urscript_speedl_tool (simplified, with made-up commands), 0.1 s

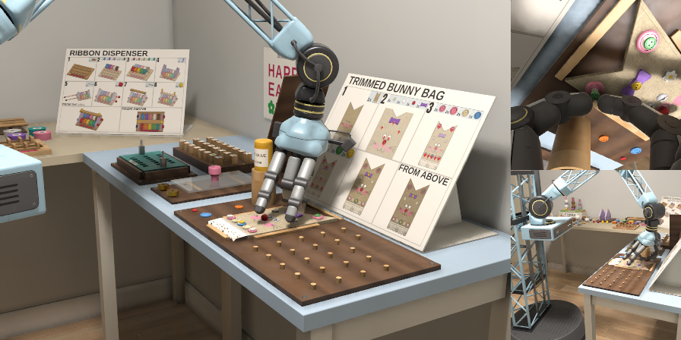R 77 403 1287, -15 99 1, -35 -4 -94, 5, tips 0 -16 158, 30 116 164, 0 12 160, -30 120 162. Base. Camera 426, 0 26 97, 100 0 0

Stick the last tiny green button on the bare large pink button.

speedl(in_tool([0.005, -0.002, 0.004, 0.00, 0.00, 0.00]), a=5)
rq_move(252)
set_thumb([0.000, 0.000, 0.000])
set_index([0.000, 0.000, 0.000])
set_middle([0.000, 0.000, 0.000])
set_ring([0.000, 0.000, 0.000])
set_base([0.000, 0.000, 0.00])
